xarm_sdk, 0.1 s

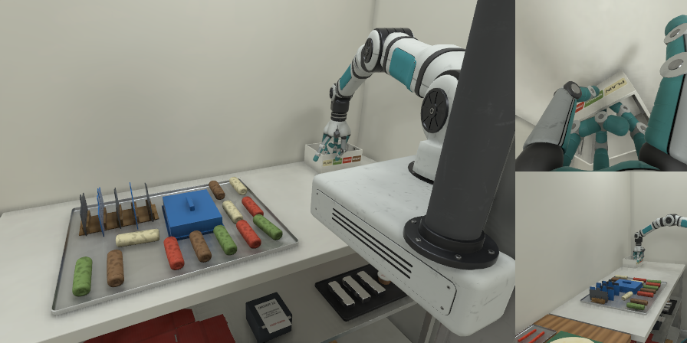R 726 -288 940, 1 0 -100, 100 -6 1, 22, tips 0 -18 147, 111 -36 130, 11 17 147, -11 16 147, 20 6 93. Base. Camera -229 492 1375, 84 -38 -39, -42 -91 0
arm.set_servo_cartesian([725.8, -288.0, 939.9, 179.6, 0.0, 86.7])
arm.set_gripper_position(121)
arm.move_thumb(0.0, -18.4, 146.7)
arm.move_index(111.1, -36.3, 129.5)
arm.move_middle(10.7, 16.6, 147.1)
arm.move_ring(-11.0, 16.2, 147.1)
arm.move_little(19.7, 6.5, 92.9)
base.move(0.0, 0.0, 0.0)

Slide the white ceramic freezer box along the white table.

arm.set_servo_cartesian([713.1, -287.5, 940.1, 179.7, -0.1, 89.2])
arm.set_gripper_position(110)
arm.move_thumb(0.0, -18.2, 146.6)
arm.move_index(111.2, -36.6, 129.4)
arm.move_middle(10.4, 14.4, 146.7)
arm.move_ring(-10.4, 14.4, 146.7)
arm.move_little(19.5, 6.5, 92.9)
